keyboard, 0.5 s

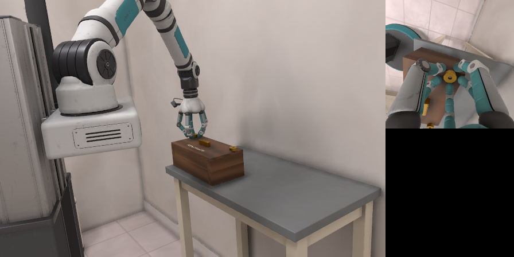R -23 348 1343, 1 100 -1, 100 -1 -9, 38, tips 0 -27 146, 26 -8 147, 16 22 146, -16 22 147, -26 -9 147. Base. Camera 463, -2 24 97, 100 8 0

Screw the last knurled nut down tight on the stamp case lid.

> r1 q56 j1
